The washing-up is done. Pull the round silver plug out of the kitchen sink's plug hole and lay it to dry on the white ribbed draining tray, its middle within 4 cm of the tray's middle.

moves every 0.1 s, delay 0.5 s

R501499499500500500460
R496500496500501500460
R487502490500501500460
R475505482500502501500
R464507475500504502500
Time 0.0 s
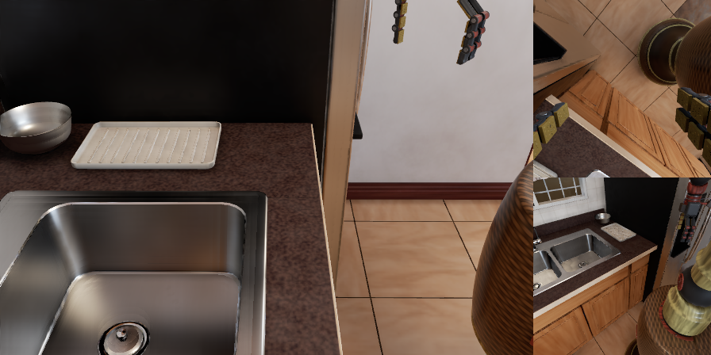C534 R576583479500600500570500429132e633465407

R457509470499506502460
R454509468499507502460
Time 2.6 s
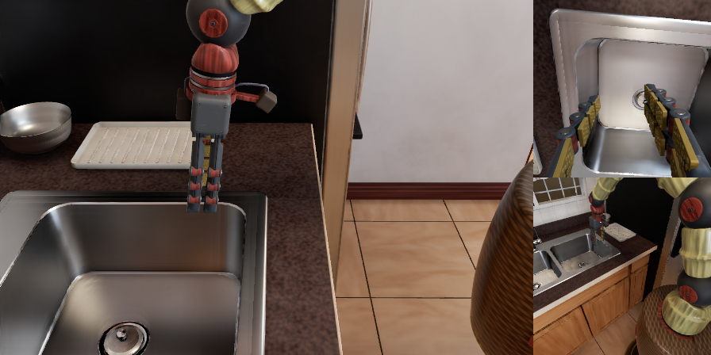C534 R467614404483599499510501400060e569492402

R468544483
R472547487
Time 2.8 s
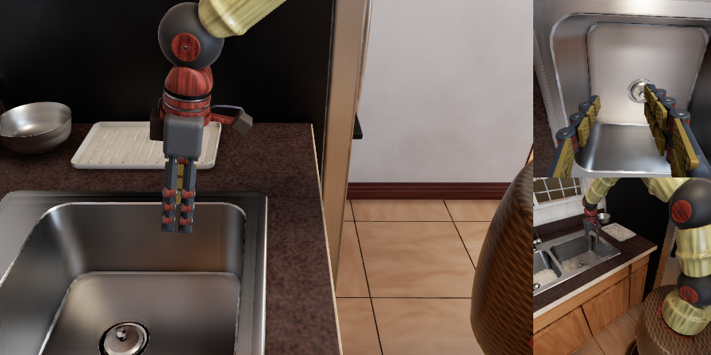C534 R458620398482598499506500400060e561498399

R480549492
R485548496
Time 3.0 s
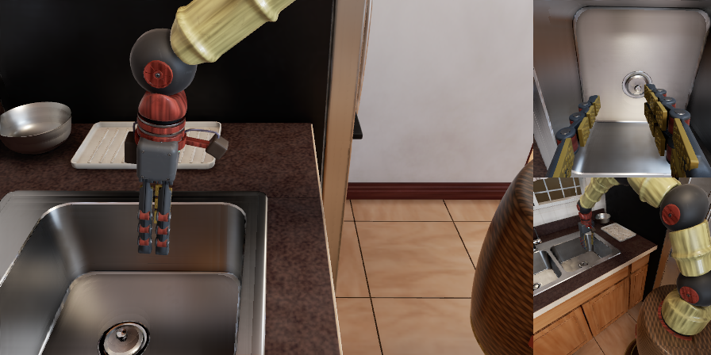C534 R450627393483598499505500400060e554507397

R491541499
R495531501
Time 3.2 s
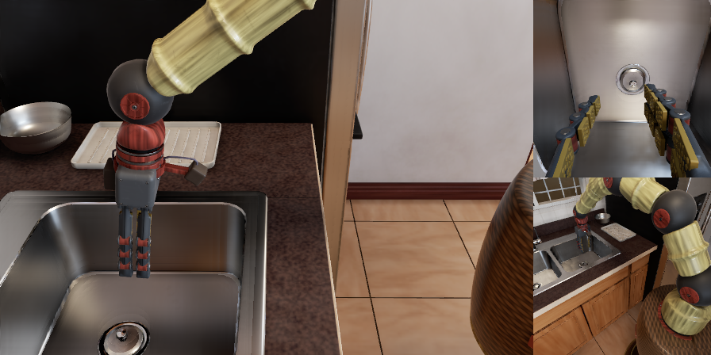C534 R443636389482598499505500400060e547516395

R497516501
hold
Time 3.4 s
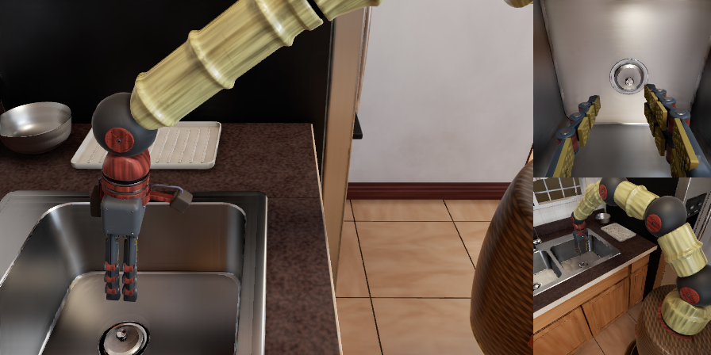C534 R438646387482598499505500400060e542525394

hold
R502498501
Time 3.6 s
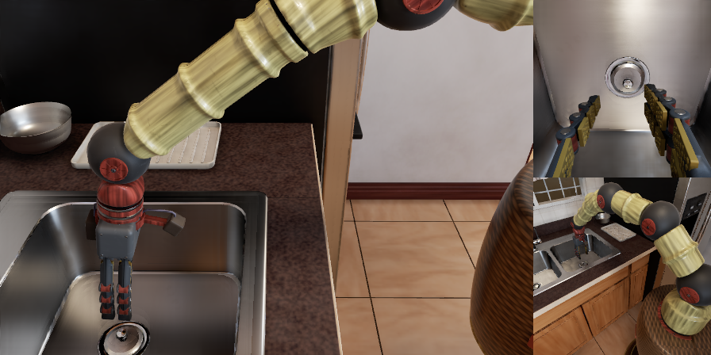C534 R436656387482598499505500400060e539533393

hold
hold
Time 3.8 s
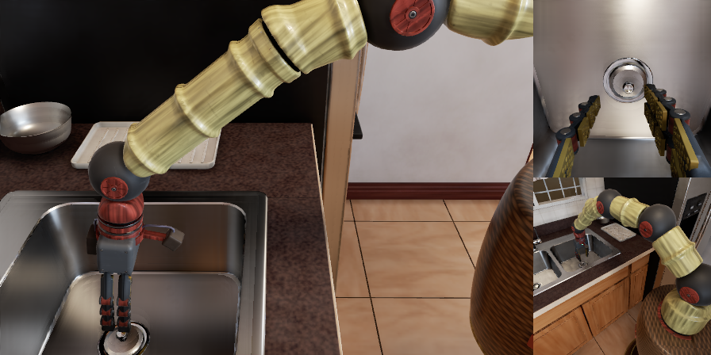C534 R435660387482598499505500400060e538536393

hold
R502497500
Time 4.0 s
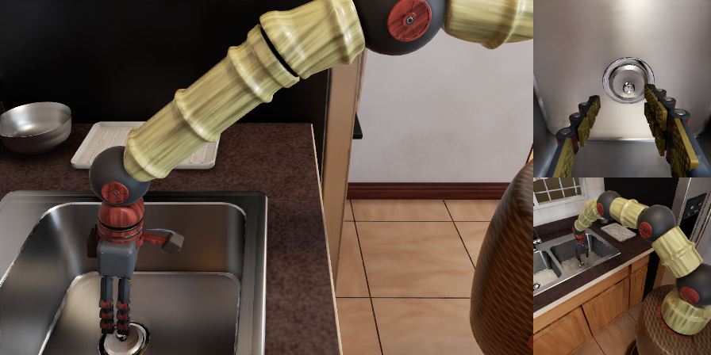C534 R435660387481598499505500400060e538536393

R503496500
hold
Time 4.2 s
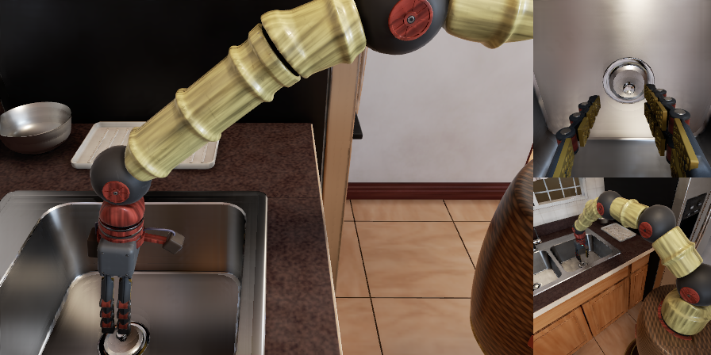C534 R435660387481598499505500400060e538536393

hold
R501497500
hold
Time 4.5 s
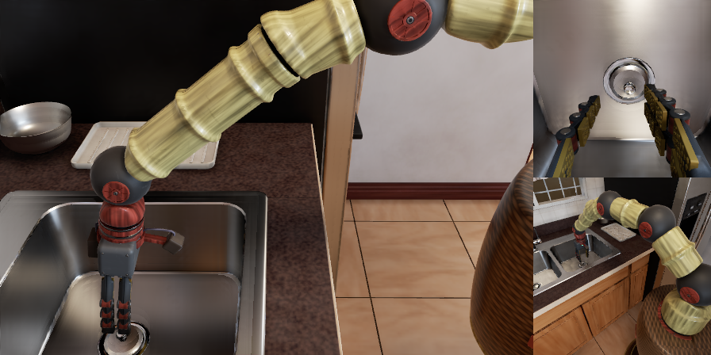C534 R435660387481598499505500400060e538536394

R501498499
R501504497
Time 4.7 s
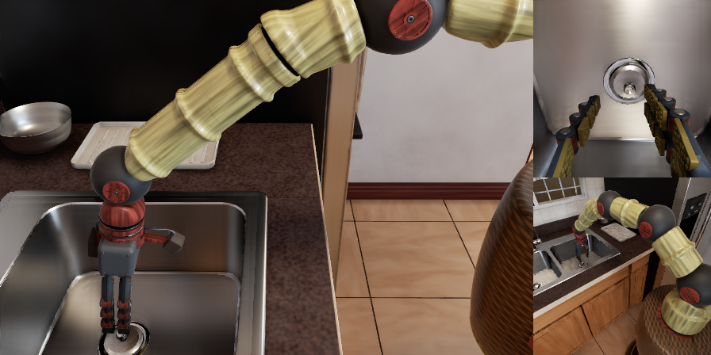C534 R435660387481598499505500400060e538536394

R500512494500499500500
R499519492
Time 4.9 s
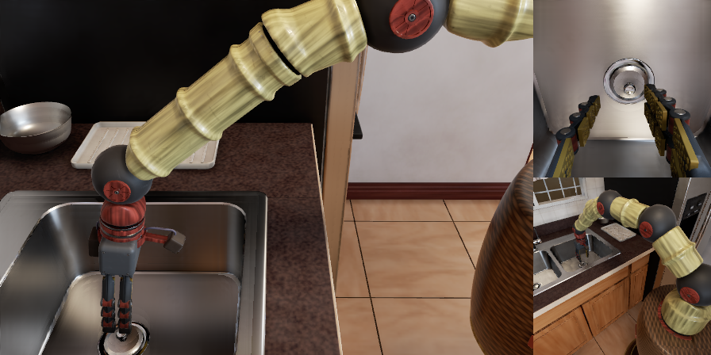C534 R435660387481598499505500400060e538536394

R498522492500499500475
R498518495
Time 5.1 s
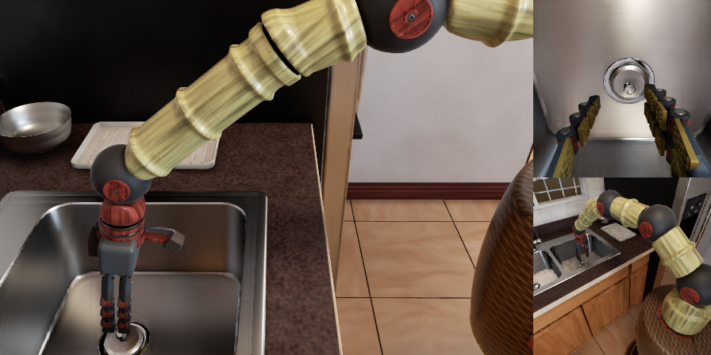C534 R435660387481598499505500400060e538536393

R499512499
R500505501
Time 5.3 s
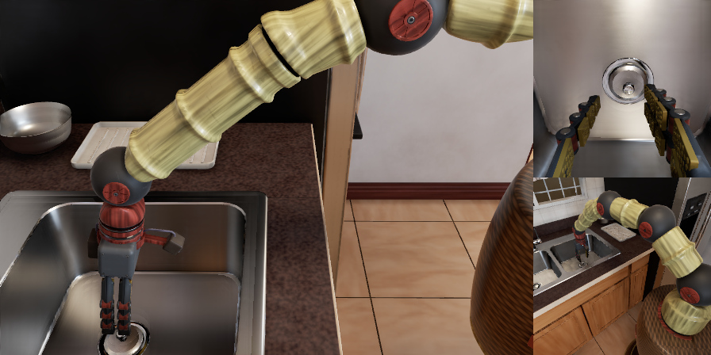C534 R435662386481598499506500400060e537538393

hold
hold
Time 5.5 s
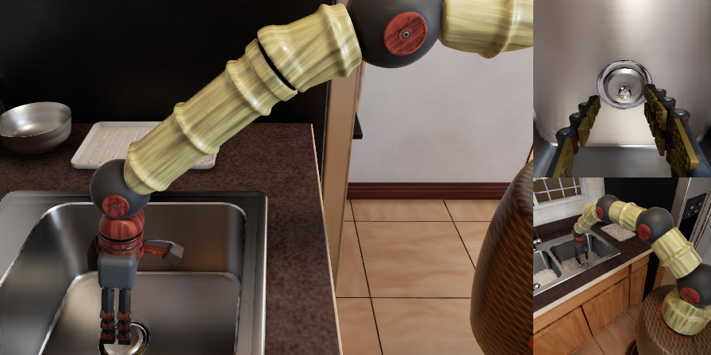C534 R434667384482598499506500400060e536542392

R501498500500500501460
R501498499500500501463
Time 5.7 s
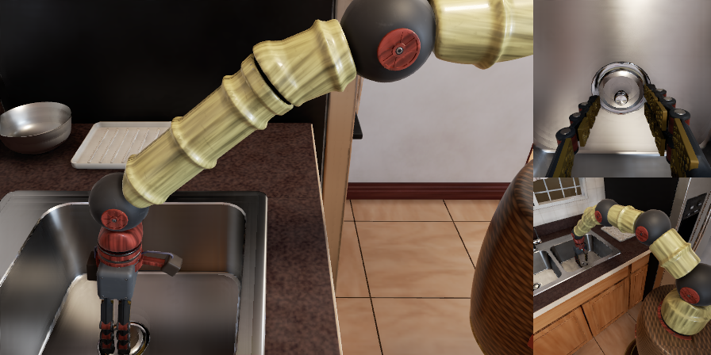C534 R434671384482598499507500400059e535545392

hold
hold
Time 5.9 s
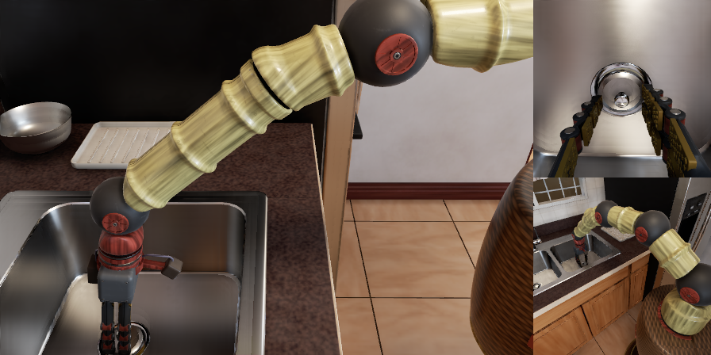C534 R434671384481598499507500400046e535545392

hold
R502497500
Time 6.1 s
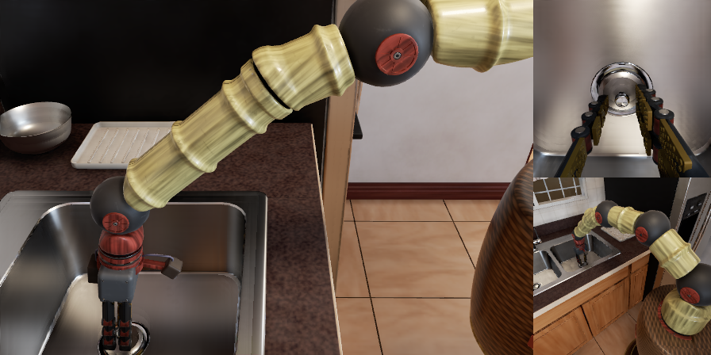C534 R433671384481598499507500400028e535545392

hold
hold
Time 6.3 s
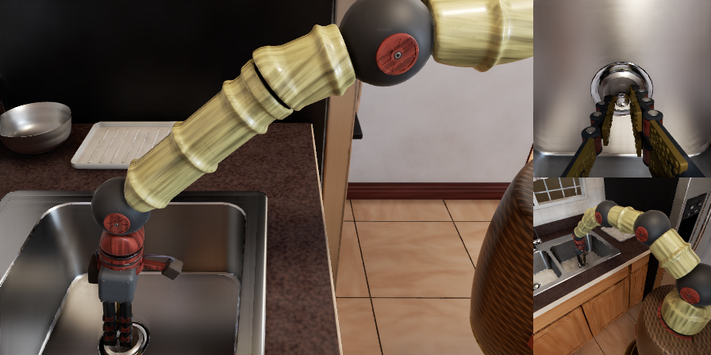C534 R433671384481598499507500400020e535545392

hold
R502490500
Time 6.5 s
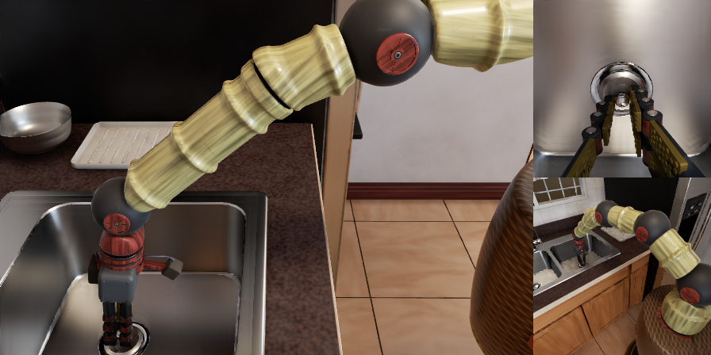C534 R433671384481598499507500400019e535545392

R502480500
R501466500
R502458500
R501450502
R501444504500500499500
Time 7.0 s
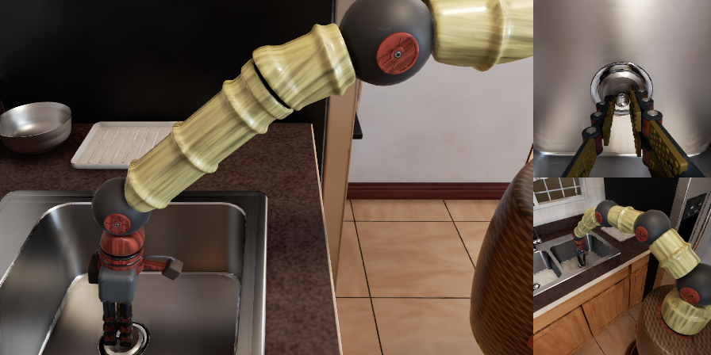C534 R433671384480598499507500400019e535544392

R500441508
R501441511
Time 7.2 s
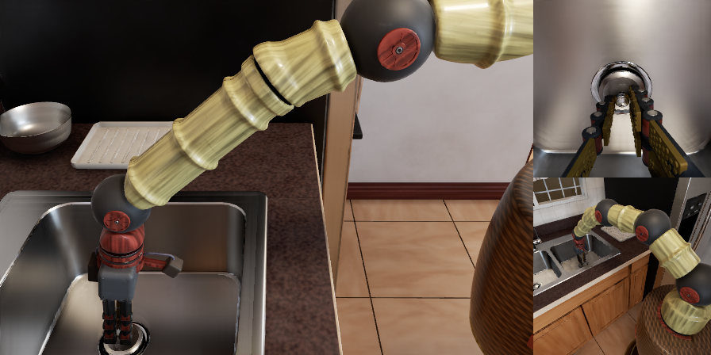C534 R433667384480598499507500400019e536540392

R502443517500502499500
R502445523500504500500
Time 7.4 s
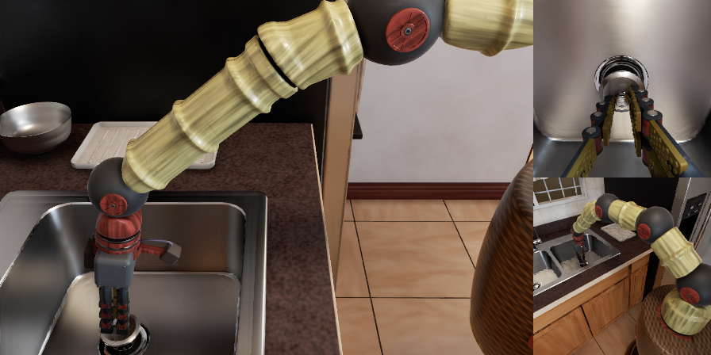C534 R434658384480598499507500400019e538534392

R501449531500506500500
R502455538500506500500
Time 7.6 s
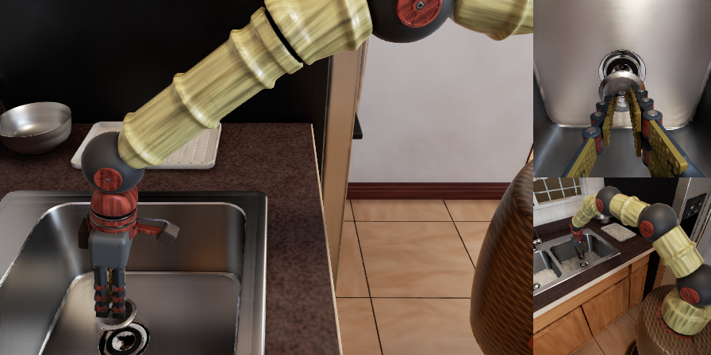C534 R434647385480598499507500400019e541527393

R502463545500507499500
R502470551500508500500
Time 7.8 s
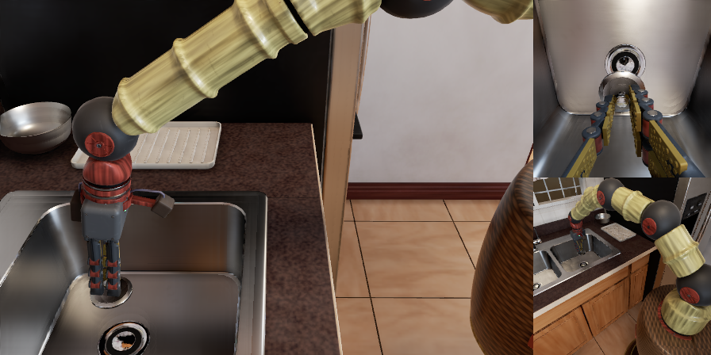C534 R434636387481598499507500400019e543521395

R502479554500509500500
R502486556501509500500
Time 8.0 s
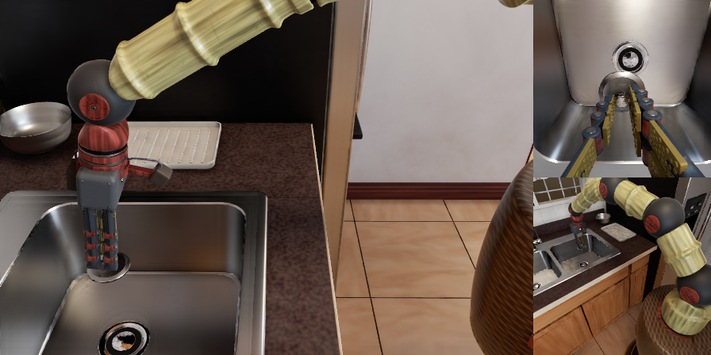C534 R433625392480598499503500400019e545516397

R502491557501509500500
R503496558501510500500
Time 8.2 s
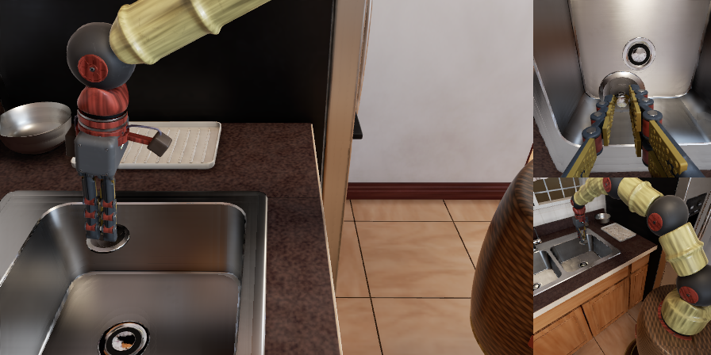C534 R433617400481598500499500400019e547513401

R502497558500510500500
R502498558500509500500
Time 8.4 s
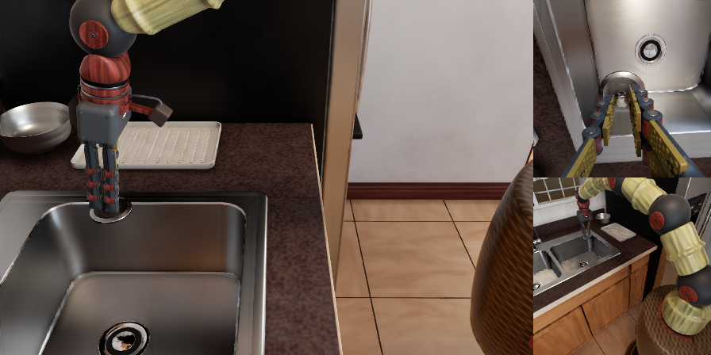C534 R433612411481598501493499400019e547512406

R503499558501508500500
R503500558501508501500
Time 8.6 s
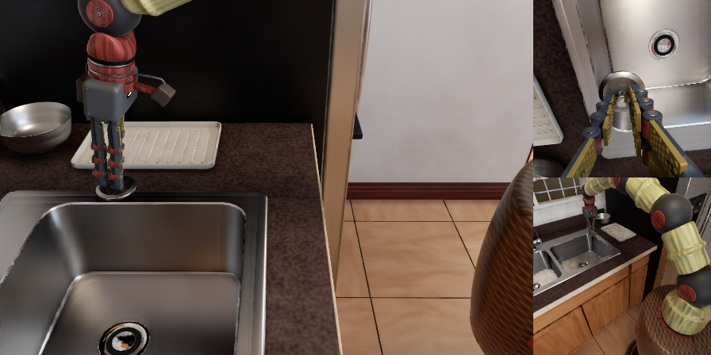C534 R433610422481598502487500401019e547513411

R503500558501507501500
R503502557501506501500
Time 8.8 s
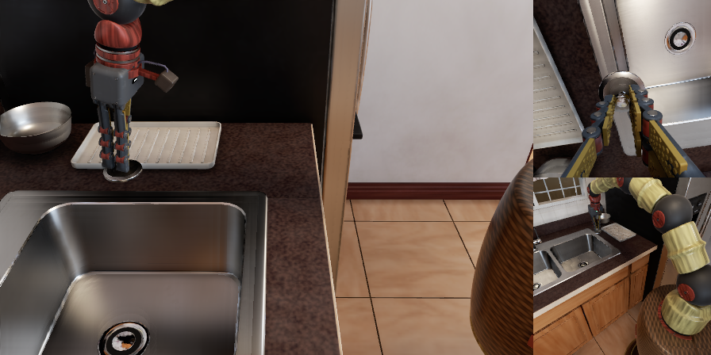C534 R433609434482598504480500402019e546515417

R502506553501505500500
R502509547500504500500
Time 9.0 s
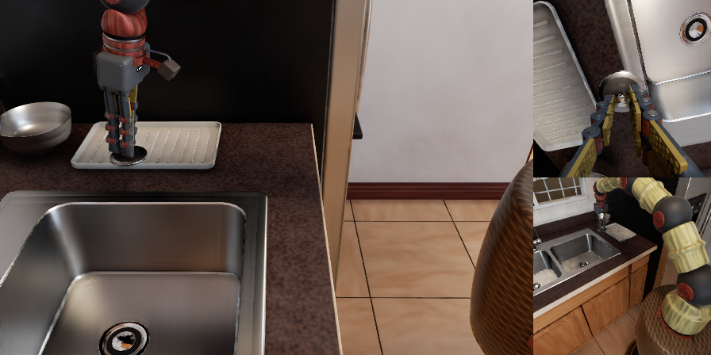C534 R433609446482598504474499403019e546518422

R502513533
R502513519
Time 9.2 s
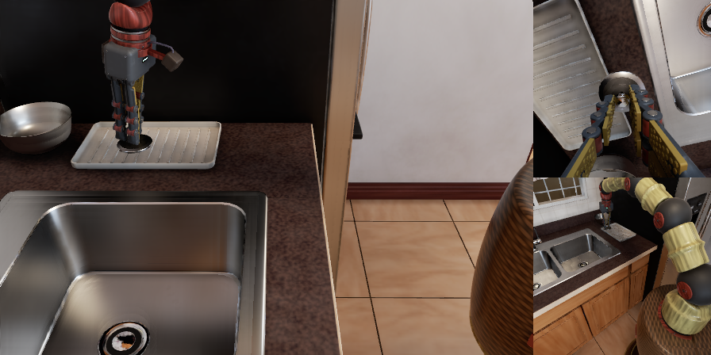C534 R433610458482598506469500405019e545522428

R502507507
R503501501
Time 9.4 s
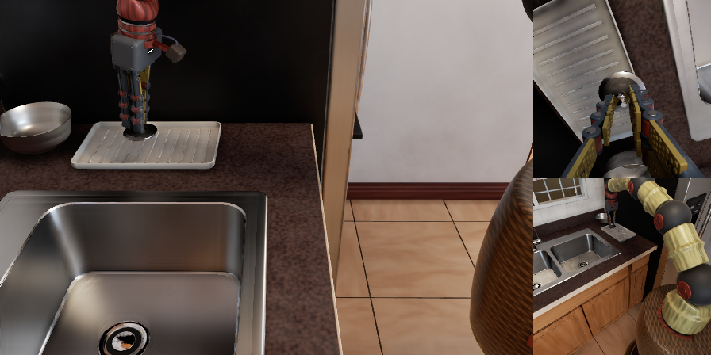C534 R433611469482598506465500406019e544527433

hold
hold
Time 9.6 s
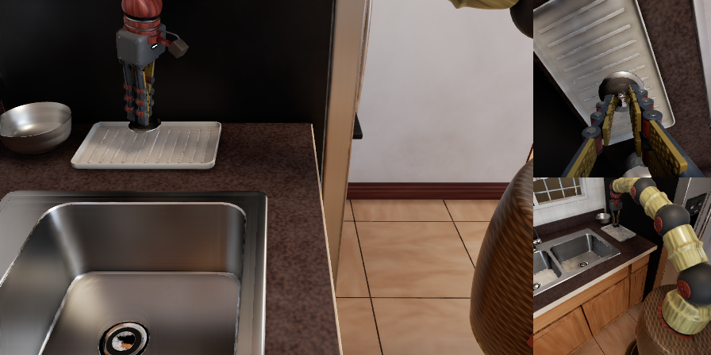C534 R432613478483598506463500407019e542533438

hold
hold
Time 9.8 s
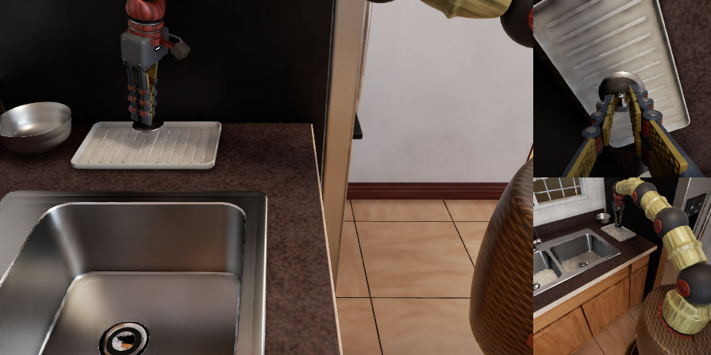C534 R432616482483598506463500407019e542535439

hold
R503497498
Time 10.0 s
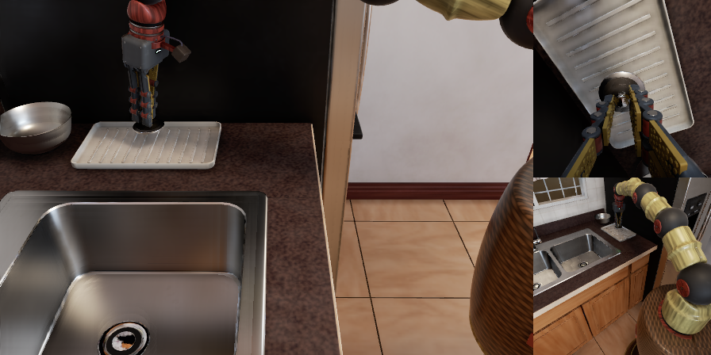C534 R432617482482598507463500407019e542535439

hold
R503498498
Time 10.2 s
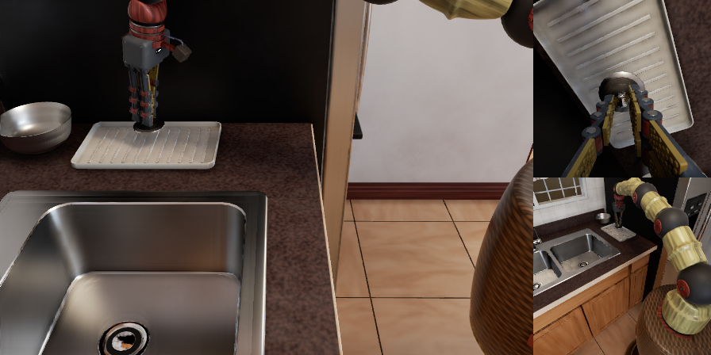C534 R432617482482598507463500407019e542535439

hold
hold
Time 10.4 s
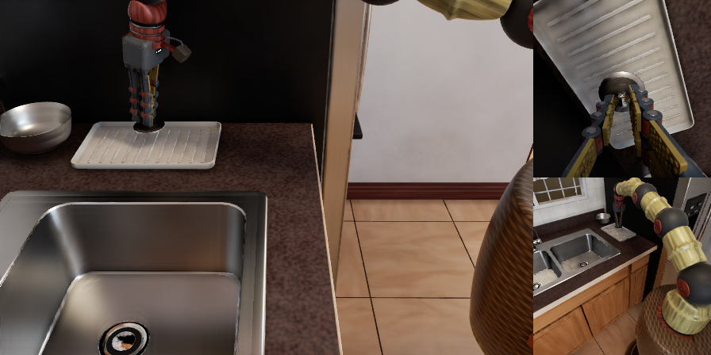C534 R432617482483598507463500407019e542535439

hold
R502507499
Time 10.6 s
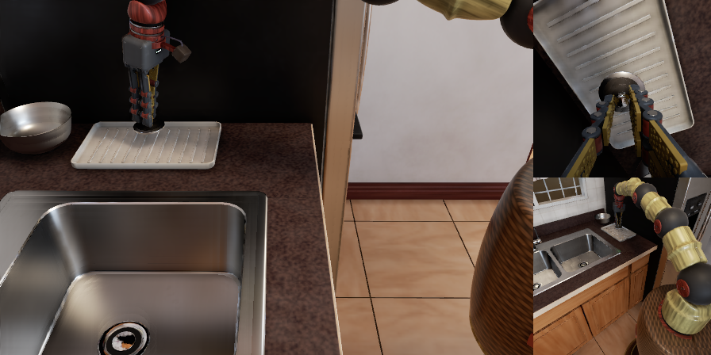C534 R432617481483598507463500407019e542534438

R502516497
R501523496
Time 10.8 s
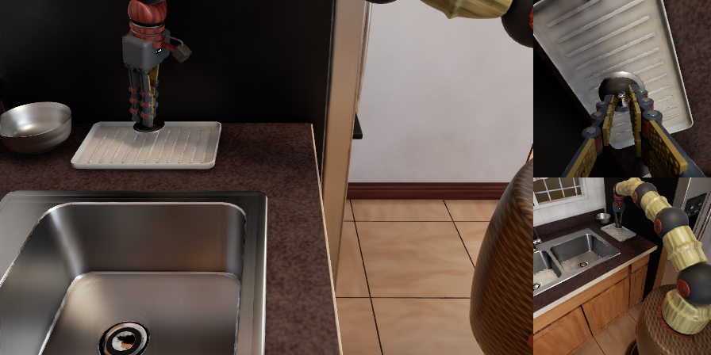C534 R433617481483598507463500407019e542534438

R500521496
R501516497
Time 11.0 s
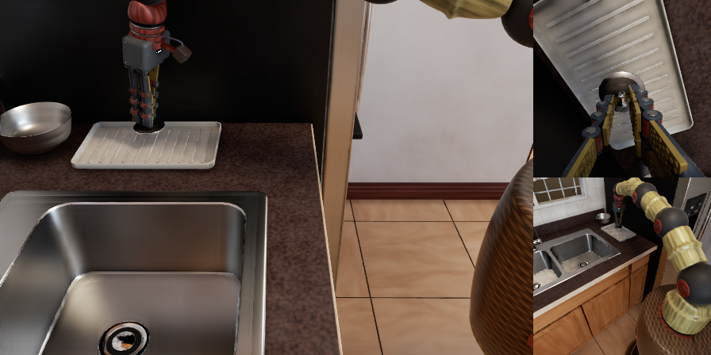C534 R432617481483598507463500407019e542534438

R502511498
hold
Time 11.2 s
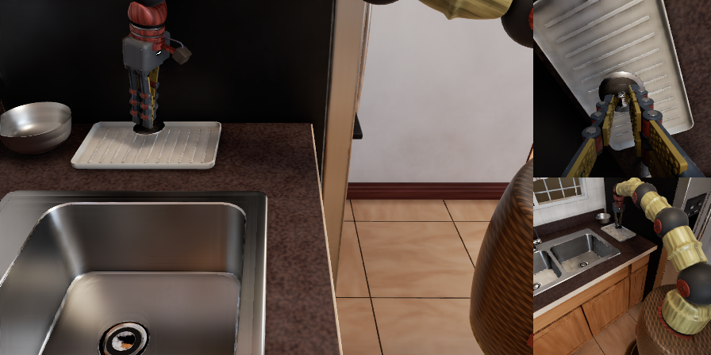C534 R433620481483598507463500407019e542536438

hold
R503502499500500500511
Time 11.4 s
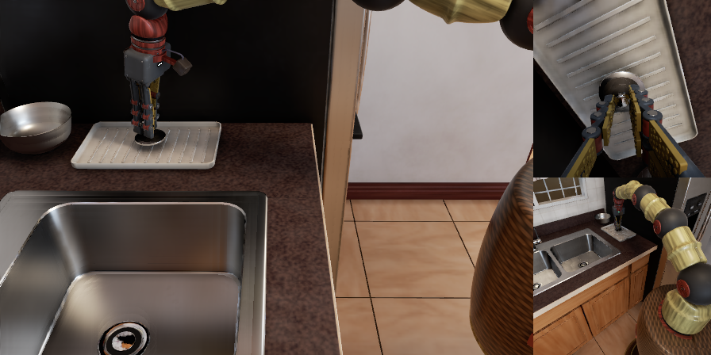C534 R432625480483598507463500407019e541538438

hold
hold
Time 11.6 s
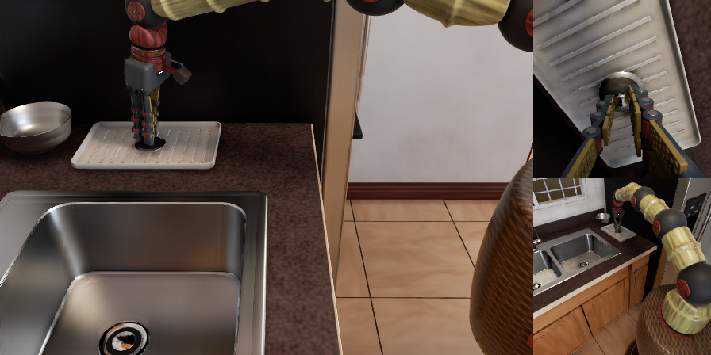C534 R432628480482598507463500407019e541539438

hold
hold
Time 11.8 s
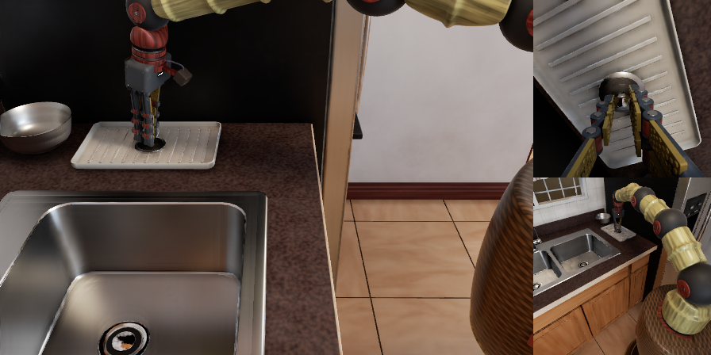C534 R432628480482598507463500407019e541539438

hold
R502496500500500500540
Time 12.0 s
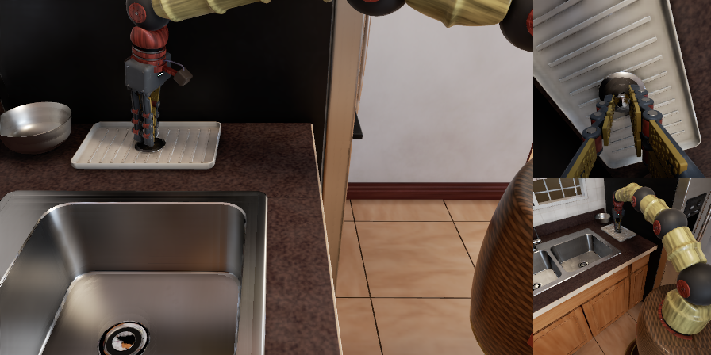C534 R432628480482598507463500407020e541539438

R502487500
R502476500
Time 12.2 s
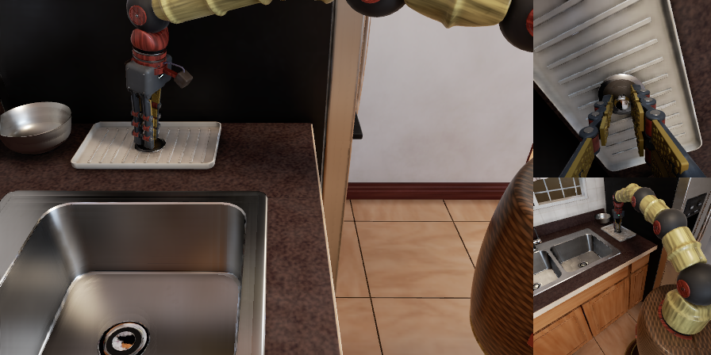C534 R432629480482598507463500407030e541539438

R502460500
R503451500
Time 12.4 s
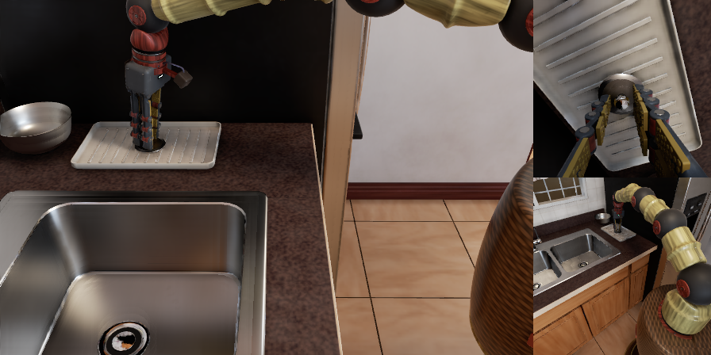C534 R432629480482598507463500407030e541539438

R502445500
R503450499
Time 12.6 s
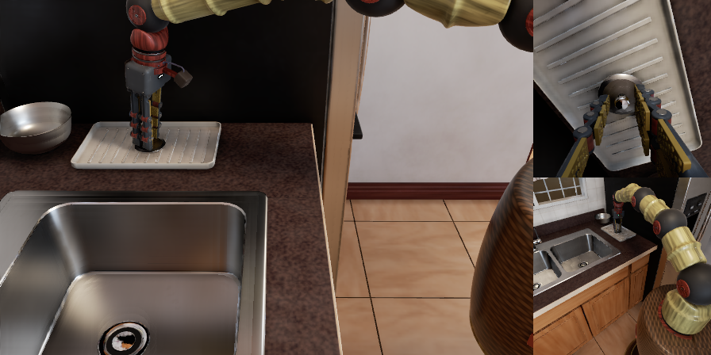C534 R432628480483598507463500407041e541539438

R502460499
R502473499
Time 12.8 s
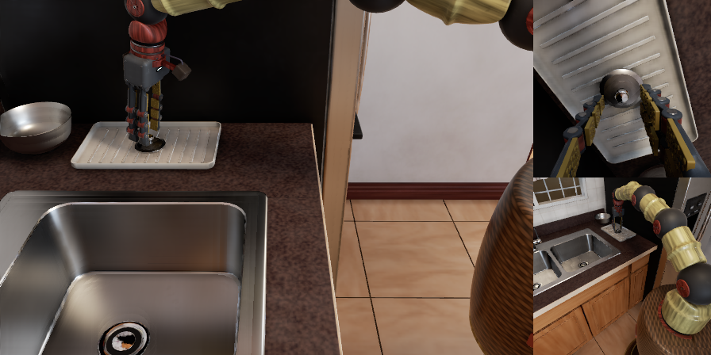C534 R432621480483598507463500407058e542536438

R503486500
R503494500
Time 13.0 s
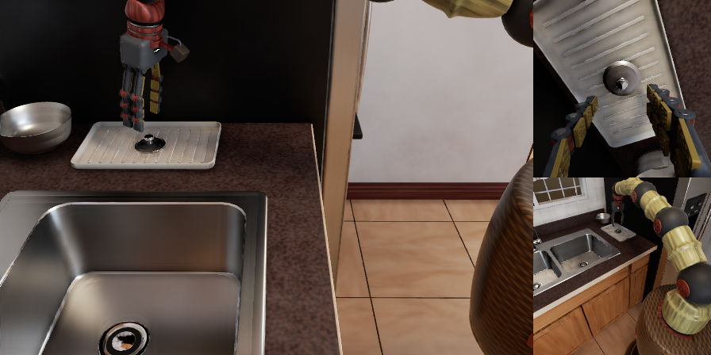C534 R432610480482598507463500407070e543532437

hold
hold
